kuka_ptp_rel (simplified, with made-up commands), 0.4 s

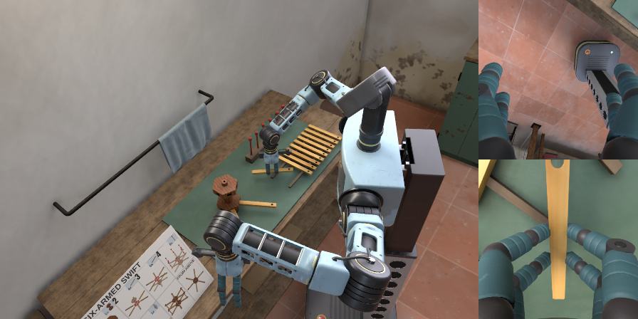R joints 60 67 -93 106 69 -65 -55, 399 -307 67, 0 0 -100, -16 99 0, 11, tips 19 -14 129, 19 14 130, -19 14 130, -19 -14 130. L joints 2 121 14 98 -57 99 -76, 390 419 482, 0 0 -100, 0 -100 0, 112, tips 19 66 131, 19 -66 131, -19 -66 131, -19 66 131. Torso joints 788. Base. Camera 199 839 1404, 20 -65 -73, -98 -17 -11

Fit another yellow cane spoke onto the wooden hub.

R: PTP_REL {A1 1.75, A2 -5.43, A3 0.61, A4 -6.19, A5 2.27, A6 -1.29, A7 -17.75}
R: GRIP(0.0)
L: PTP_REL {A1 0.09, A2 -0.03, A3 -0.03, A4 0.05, A5 -0.01, A6 0.03, A7 0.02}
